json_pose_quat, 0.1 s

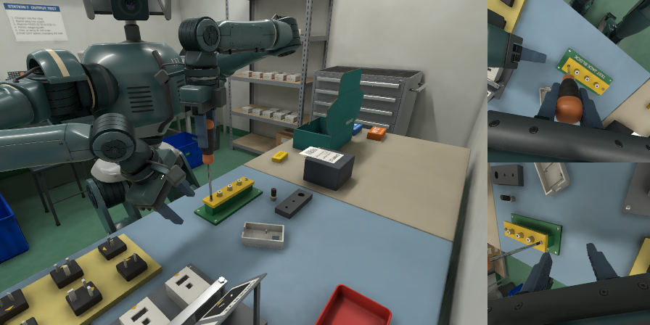R 370 -140 89, 3 49 -87, 36 -82 -45, 56. L 350 -42 204, 1 -1 -100, -37 93 -1, 29. Base. Camera 775 -405 413, -59 68 -43, 76 65 -1
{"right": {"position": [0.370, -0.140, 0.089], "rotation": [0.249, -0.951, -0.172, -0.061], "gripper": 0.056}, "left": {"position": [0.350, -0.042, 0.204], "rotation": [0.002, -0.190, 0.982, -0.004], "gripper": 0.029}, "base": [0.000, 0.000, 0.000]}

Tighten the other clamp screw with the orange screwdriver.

{"left": {"position": [0.350, -0.039, 0.201], "rotation": [-0.004, 0.053, 0.999, -0.002], "gripper": 0.000}}
